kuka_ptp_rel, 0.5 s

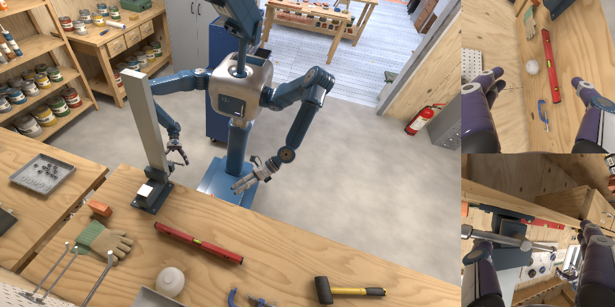R joints 96 45 122 114 -78 44, 438 -242 32, 82 47 -32, -55 79 -27, 126, tips 0 -81 143, 12 74 147, -12 74 147. L joints 153 27 106 55 -28 -92, 637 212 312, 55 -57 -60, -63 18 -75, 109, tips 0 64 145, 12 -62 146, -12 -62 146. Torso joints 829. Camera 1133 288 1098, -63 -17 -75, -34 94 7

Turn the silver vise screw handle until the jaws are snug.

R: PTP_REL {A1 -5.94, A2 -18.87, A3 -1.20, A4 15.45, A5 -8.62, A6 5.25}
R: SET_thumb({thumb_x 0.0, thumb_y 5.6, thumb_z 2.9})
L: PTP_REL {A1 0.26, A2 0.63, A3 0.18, A4 -0.73, A5 0.15, A6 0.25}
L: GRIP(108.8)
